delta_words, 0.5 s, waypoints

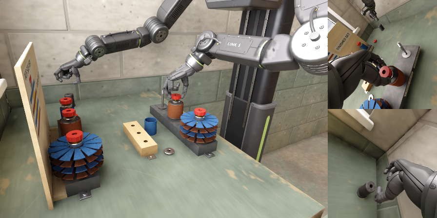R -400 255 844, -18 98 -1, -98 -18 -9, 26, tips 13 13 90, 13 66 91, 5 36 63, -9 33 56, -18 33 50. L 52 235 687, 0 100 0, 99 0 -10, 30, tips 12 -17 105, 20 -59 106, 5 -59 106, -9 -34 55, -18 -33 50. Base. Camera 358, 1 39 92, 100 -4 0

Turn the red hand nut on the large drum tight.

R right 0 open 1t500500500i500500500m500500500r500500500l500500500 L right 0 cw 2 close 18t502479494i499509498m500509497r500500497l500500498 B500500500
